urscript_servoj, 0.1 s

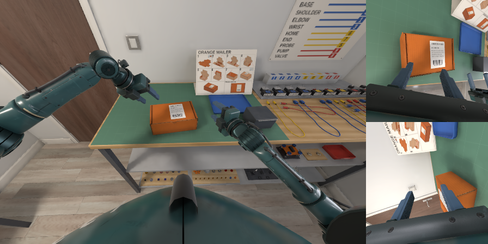R joints 14 36 -30 120 1 -36 130, 541 -144 1000, 92 35 -17, -18 -3 -98, 60. L joints 73 45 -62 101 75 -74 50, 554 143 1054, 42 -38 -83, -11 -92 37, 60. Torso joints 424. Base. Head 0 45. Camera 110 0 1355, 71 0 -71, 0 -100 0
servoj([0.2430, 0.6307, -0.5251, 2.0893, 0.0255, -0.6293, 2.2602]) # right
rq_move(116) # right
servoj([1.2667, 0.7843, -1.0798, 1.7661, 1.3086, -1.2838, 0.8804]) # left
rq_move(115) # left
set_torso([0.424])
set_base([0.000, 0.000, 0.0000])
set_head([0.0014, 0.7848])

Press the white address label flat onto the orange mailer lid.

servoj([0.2427, 0.6304, -0.5247, 2.0883, 0.0254, -0.6290, 2.2605]) # right
servoj([1.2705, 0.8245, -1.0576, 1.7734, 1.3454, -1.3003, 0.8478]) # left
